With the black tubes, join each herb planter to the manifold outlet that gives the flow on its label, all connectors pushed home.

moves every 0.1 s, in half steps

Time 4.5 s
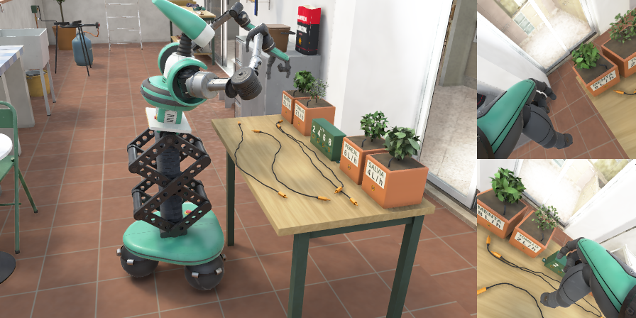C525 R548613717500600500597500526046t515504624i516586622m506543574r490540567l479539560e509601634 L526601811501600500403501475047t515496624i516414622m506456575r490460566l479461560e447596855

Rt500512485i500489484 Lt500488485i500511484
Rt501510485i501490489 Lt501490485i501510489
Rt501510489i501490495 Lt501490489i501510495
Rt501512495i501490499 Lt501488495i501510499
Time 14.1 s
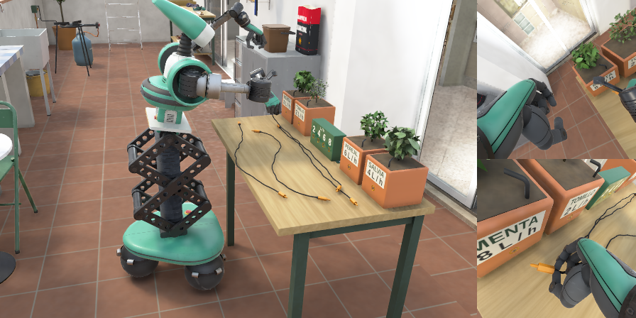C525 R549676772506595531562521424000t517537606i519553608m506544563r490542557l478541551e525623692 L526601811501600500403501475012t517472607i518434608m506456574r490460567l478461560e447596855

R465496507518528517500t502512494i502488492m500502499r499501499l500501499e503484495
R463496508518526517500t502511494r499501499e502494493
R462496506520526517500t502512494e501506489
R464496506520528517500t502511494r500501499
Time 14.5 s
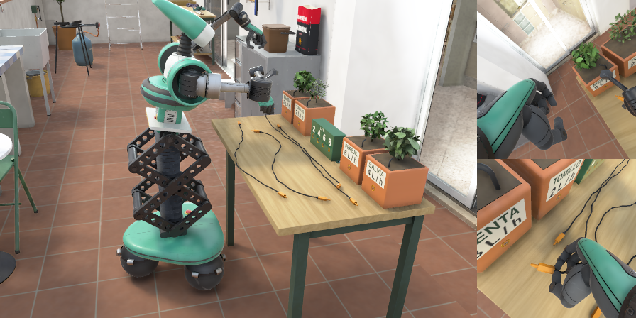C525 R541675774502590543542539418000t517537606i519553608m506545563r490542556l478541551e526622691 L526601811501600500403501475012t517472607i518434608m506456574r490460567l478461560e447596855

R464496506520528517500i502489493r500501500
R462498506518526515500
R462498506518526515500
R462498506520526517500
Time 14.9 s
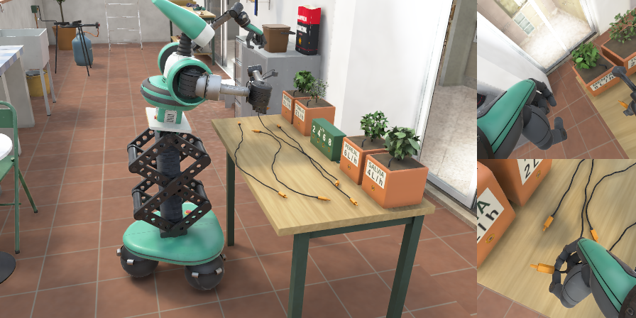C525 R533674776502584555520553418000t517537606i520553608m506545563r490543556l478541551e525626688 L526601811501600500403501475012t517472607i518434608m506456574r490460567l478461560e447595855

R469504508520526515500
R482518510517522513500
R506532511512516511500
R532538513
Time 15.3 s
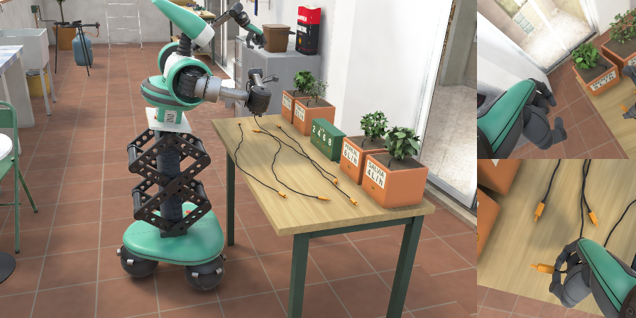C525 R532678778504577563504563423000t517537606i520553608m506545563r490543556l478541551e524631686 L526601811501600500403501475012t517472607i518434608m506456574r490460567l478461560e447595855

R544530513
R544516511500500500500t502512494i502487492
R530504507t502511494i502488492
R514500504t502511495i502489493
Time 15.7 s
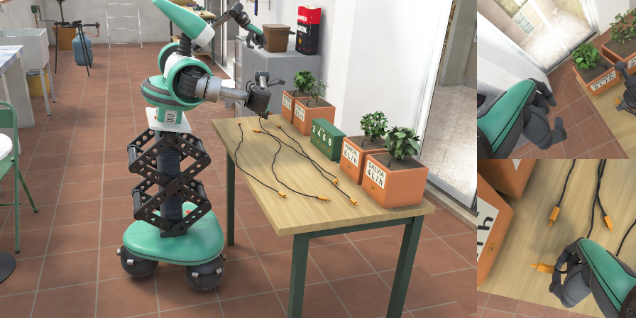C525 R539681780504577563503563423000t517537606i519553608m506545563r490543556l478541551e524632688 L526601811501600500403501475012t517472607i518434608m506456574r490460567l478461560e447595855

hold
hold
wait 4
R501502502
hold
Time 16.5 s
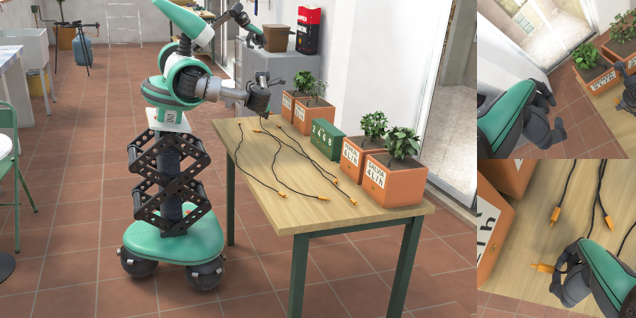C525 R540681781504577563504563423000t517537606i519553608m506545563r490543556l478541551e524632688 L526601811501600500403501475012t517472607i518434608m506456574r490460567l478461560e447595855

hold
hold
R513500502500504500500
R528500503500508500500
R542498507501508502500
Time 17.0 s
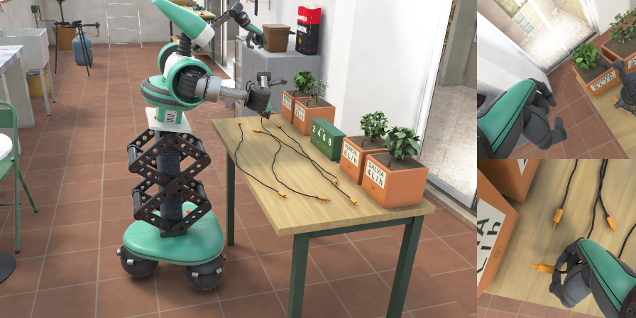C525 R543681781505577563501563422000t517537606i519553608m506545563r490543556l478541551e524632689 L526601811501600500403501475012t517472607i518434608m506456574r490460567l478461560e447595855

R545500508501506502500
R541500510500504500500
R532500508
R516500505
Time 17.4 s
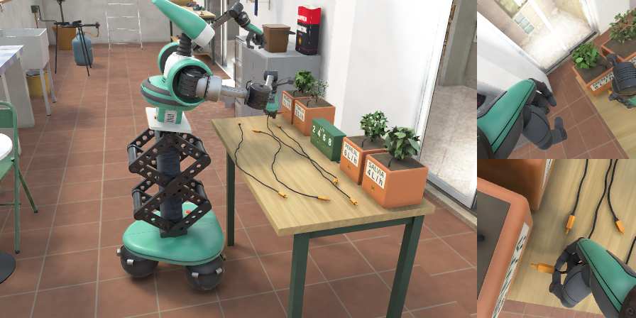C525 R551681783506578563499563422000t517537606i519553608m506545563r490543556l478541551e524630693 L526601811501600500403501475012t517472607i518434608m506456574r490460567l478461560e447595855

hold
hold
R508502499
R518502503
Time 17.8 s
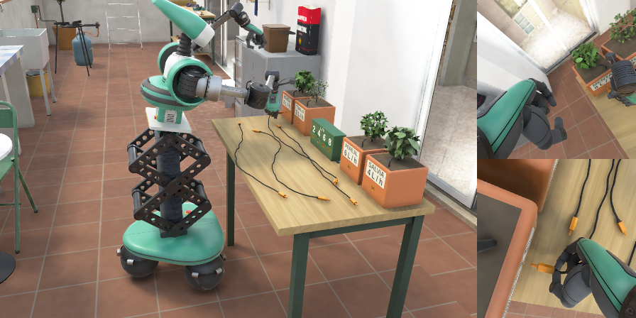C525 R553681783507577563499563422000t517537606i519553608m506545563r490543556l478541551e524630693 L526601811501600500403501475012t517472607i518434608m506456574r490460567l478461560e447595855

R518500504
R514500504
R511500503
R509502503
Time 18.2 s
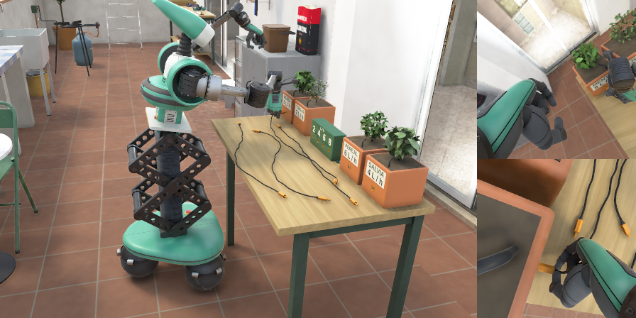C525 R556681784507578563499563422000t516537606i519553608m506545563r490543556l478541551e523629695 L526601811501600500403501475012t517472607i518434608m506456574r490460567l478461560e447595855

hold
hold
R502500499t503513493i503486491
Rt503515491i503484489
Rt503519489i504482487
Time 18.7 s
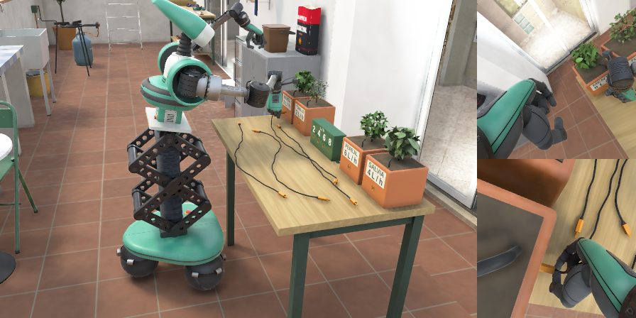C525 R556681784507577563499563422000t517537606i519553608m506545563r490543556l478541551e523629696 L526601811501600500403501475012t517472607i518434608m506456574r490460567l478461560e447595855

R506502500t504520487i505480485
R511502503t505522485i505479483
R513500502
R511500503t505522486
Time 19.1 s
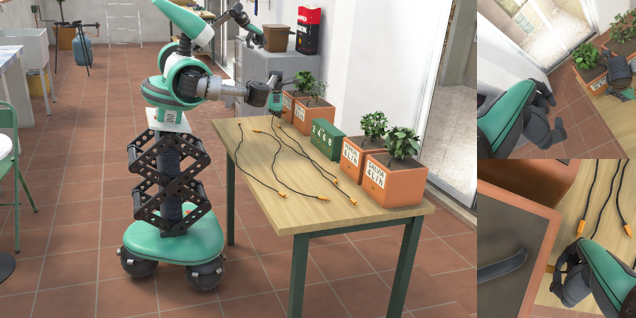C525 R558681784507578563499563422000t516538605i519553608m506545563r490543556l478541551e523629696 L526601811501600500403501475012t517472607i518434608m506456574r490460567l478461560e447595855

R513500502
R515502501
R517502501
R517502501
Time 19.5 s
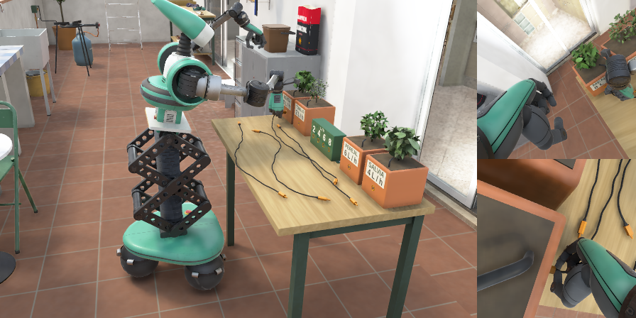C525 R559681784507577563499563422000t515539605i519553608m506545563r490543556l478541551e523629697 L526601811501600500403501475012t517472607i518434608m506456574r490460567l478461560e447595855

hold
R513500500
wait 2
R515500499
R519500500
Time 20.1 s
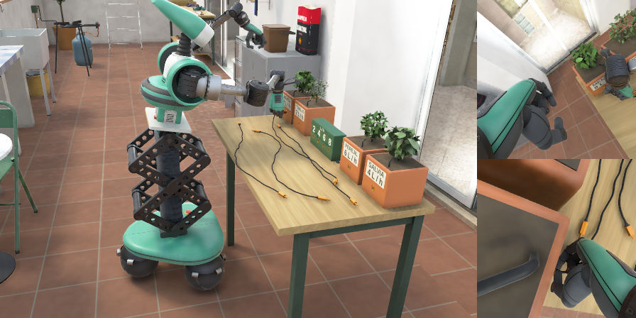C525 R559681785507577563499563422000t515539605i519553608m506545563r490543556l478541551e523629698 L526601811501600500403501475012t517472607i518434608m506456574r490460567l478461560e447595855

hold
hold
R511500501
R503500501
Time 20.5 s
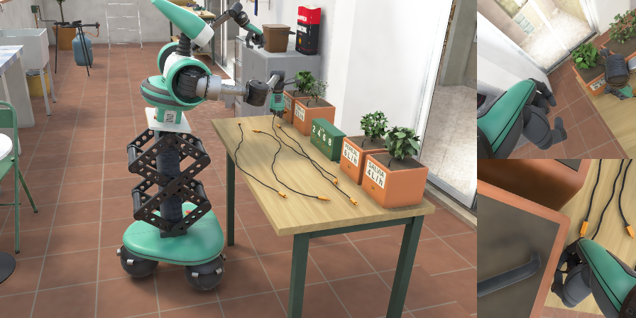C525 R559681785507577563499563422000t514539605i519554608m506545563r490543556l478541551e523629698 L526601811501600500403501475012t517472607i518434608m506456574r490460567l478461560e447595855

R496500501
R492498501500500500500
hold
R496500501
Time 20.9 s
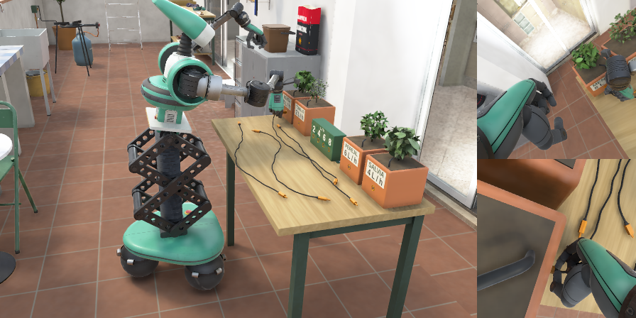C525 R559681785507577563498563422000t516539605i519553608m506545563r490543556l478541551e523629697 L527601811501600500403501475012t517472607i518434608m506456574r490460567l478461560e447595855

hold
hold
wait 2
Rt504514492i504485489m500500502r500499502l500499501
Rt502501499i500500496m500499507r500499504l501499503
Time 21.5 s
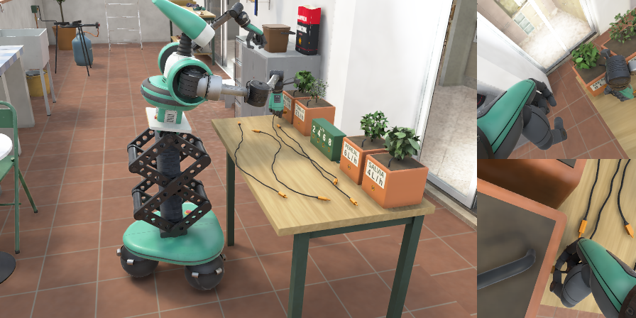C525 R559681785507577563498563422000t516538605i519553608m506545563r490543556l478541551e523629697 L526601811501600500403501475012t517472607i518434608m506456574r490460567l478461560e447595855

Rt501491502i499511499m500499507r500497507l501498507
Rt501489503i499513500m500499508r500498507l501499505
Rt500488503i498512501r500499505
Rt500495500i499505501m500499504l500500502
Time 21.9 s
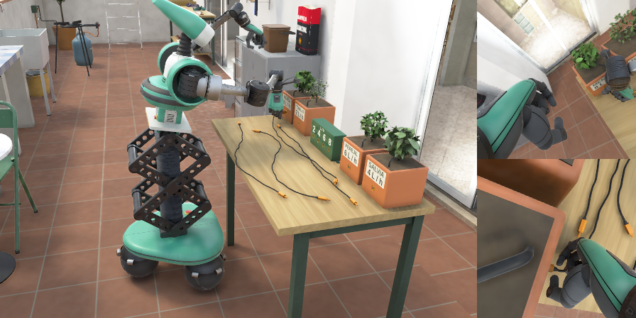C525 R558680785507577563499563422012t518528608i518566608m506544572r490540564l479539557e523629697 L526601811501600500403501475012t517472607i518434608m506456574r490460567l478461560e447595855

Rt500499499i499500500m500500502r500500502
Rt500501499i500498500l500500502
Rt500501499
R499498496
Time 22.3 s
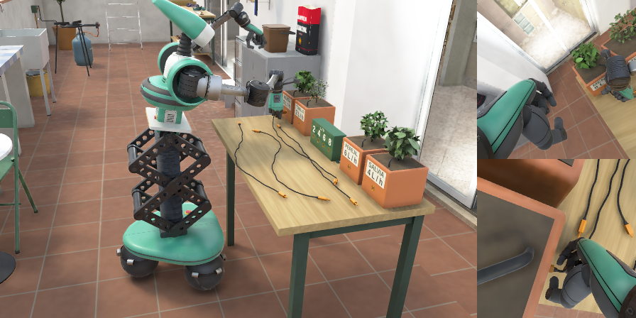C525 R558680785507577563499563422013t517527607i517566608m506544574r490540566l478539559e523629697 L526601811501600500403501475012t517472607i518434608m506456574r490460567l478461560e447595855

R495484485
R489466472
R465450465
R439444463
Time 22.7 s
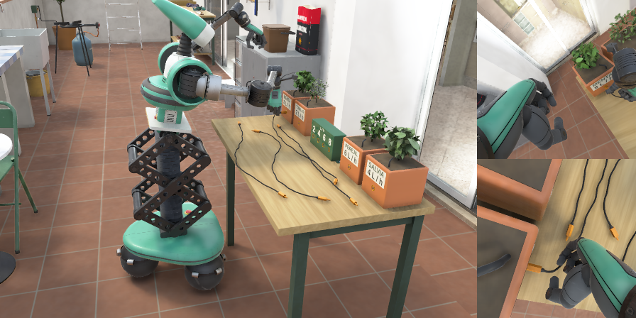C525 R553672779507577563499563423012t517527606i517566608m506544574r490540566l478539559e525627691 L526601811501600500403501475012t517472607i518434608m506456574r490460567l478461560e447595855

R419446464497494499500
R415454467497488497500
R447476473495478491500
R482496478494468487500
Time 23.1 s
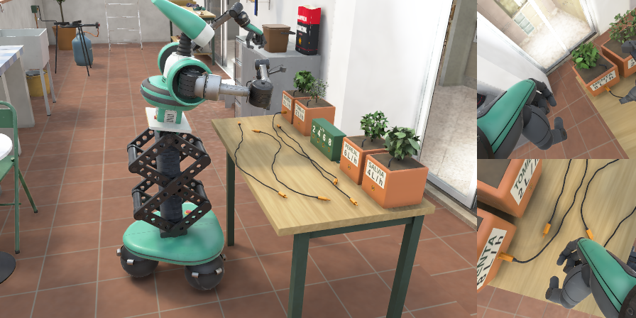C525 R540665773504578562511561422012t517527606i517566608m506544574r490540566l478539559e526624682 L526601811501600500403501475012t517472607i518434608m506456574r490460567l478461560e447595855

R504508482491464486500
R513512481491464486500
R513512481491462486500
R513512481493462485500
